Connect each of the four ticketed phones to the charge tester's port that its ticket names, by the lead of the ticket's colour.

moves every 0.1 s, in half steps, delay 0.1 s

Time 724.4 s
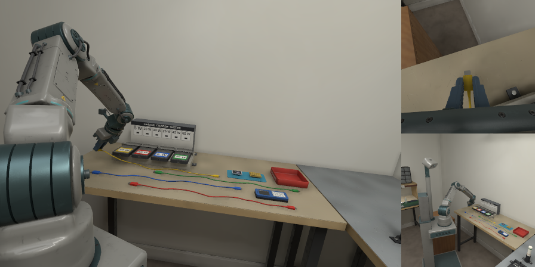C514 R393585476444579525541499591015e408487393

R552478527500538500500
R558484528500538500500
R562490530500538500500
R562490530500538500500
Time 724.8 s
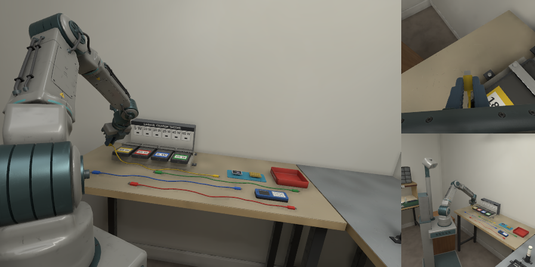C514 R404582482453579539564500577015e410484391

R562490530500536500500e502500500
R564492530500538500500e500502502
R564494528500538500500e500502504
R564492528500538500500e500502504
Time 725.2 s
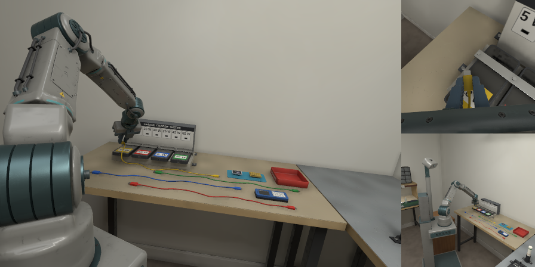C514 R417580489466579551582500557015e411484391

R564490528500538500500e500506504
R564492528500538500500e500508506
R564492526500538500500e499510508
R564492528500538500500e497512510
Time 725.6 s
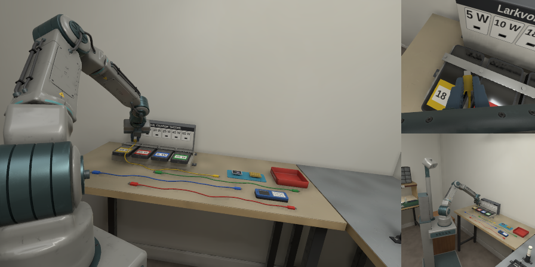C514 R431578494480579558595500532015e411485393

R562492528500536500500e495516510
R562492528500536500500
R558494530500536500500
R546496535500534500500
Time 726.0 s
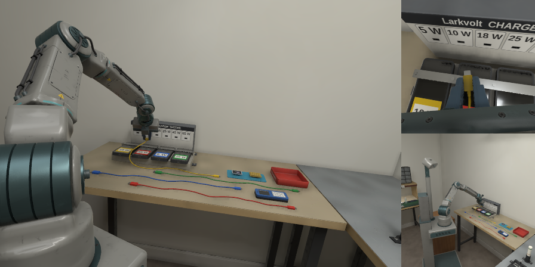C514 R443576501496579561600501506015e410489395

R533500538500528498500
R516502533500518498500
R508502524500512500500
hold
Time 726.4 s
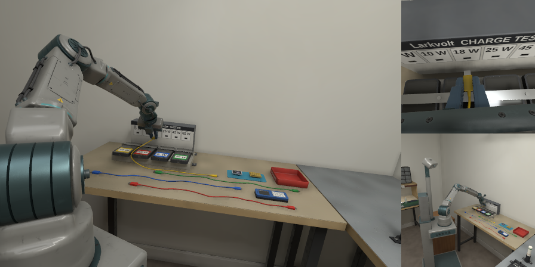C514 R448577507506579561600500491015e408496399

R500500502
R500498500502500500500
R500500500
hold
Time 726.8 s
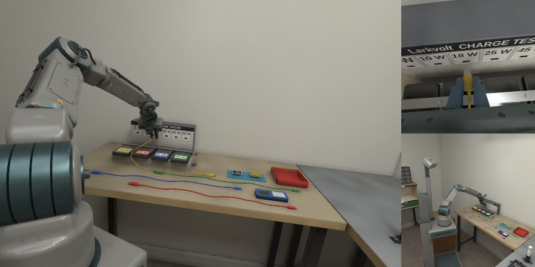C514 R448577508506579561599500490015e408496399

hold
R500496506
R501494510
R501494512
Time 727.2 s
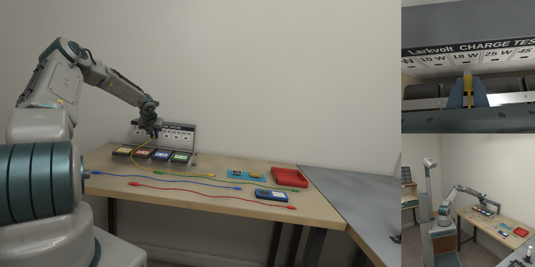C514 R448576509506579561599500490015e408497400

R501496510
hold
hold
hold
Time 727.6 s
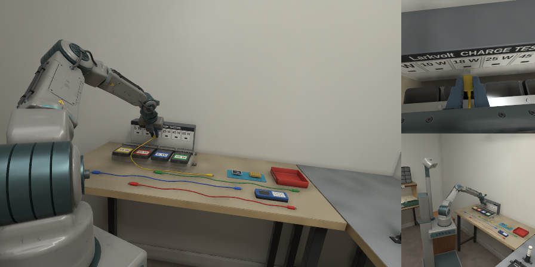C514 R448576510506579561599500490015e408498400

R500498502
R502496506
R503496508
R503498510
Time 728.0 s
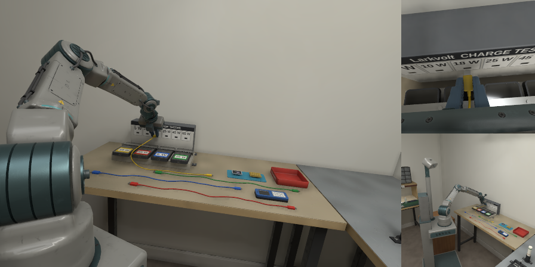C514 R448575511506579561599500490015e409498401

R501500510
R501500510
R501500510
R501500512500500500500
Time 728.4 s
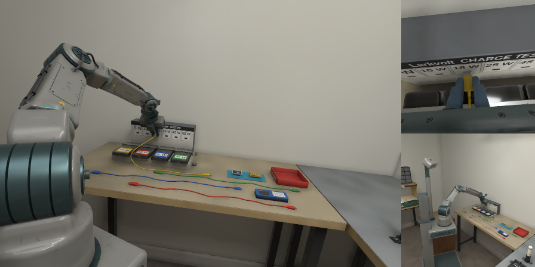C514 R448575513506579561599500490015e409500402

R503500514e501514508
R503500516e501514508
R503500518e503512508
R501500522
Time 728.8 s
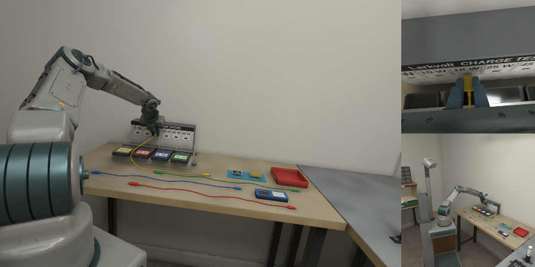C514 R448575513506580559600500490015e409502403

R502500524
hold
hold
R501500508
